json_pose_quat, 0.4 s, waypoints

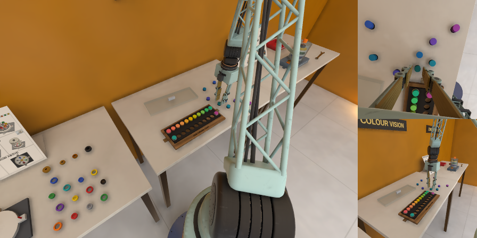R 543 -527 911, -1 0 -100, -100 0 1, 38. Camera 43 165 1645, 53 -38 -76, -58 -81 0
{"arm": {"position": [0.543, -0.527, 0.911], "rotation": [0.000, 0.708, -0.706, -0.004], "gripper": 0.038}}

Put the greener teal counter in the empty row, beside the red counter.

{"arm": {"position": [0.543, -0.527, 0.892], "rotation": [0.000, 0.708, -0.706, 0.001], "gripper": 0.031}}
